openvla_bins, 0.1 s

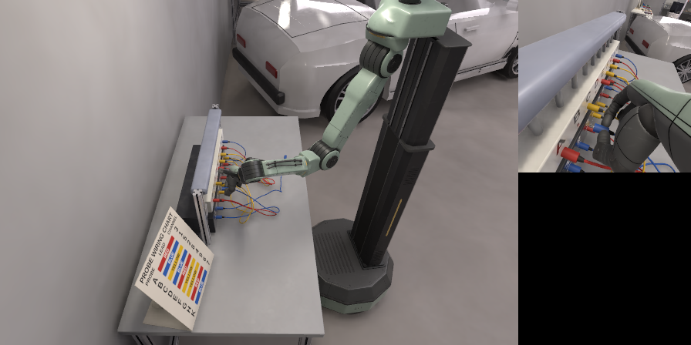R -133 73 1378, -42 70 57, 2 -62 78, 0, tips 23 41 128, 26 67 131, 8 54 75, -14 52 67. Base. Camera 1977, -1 -73 -68

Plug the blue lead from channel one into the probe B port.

125 131 131 127 128 128 0 128 129 127 128 127 127 128 128 129 128 128 128 128 128 128
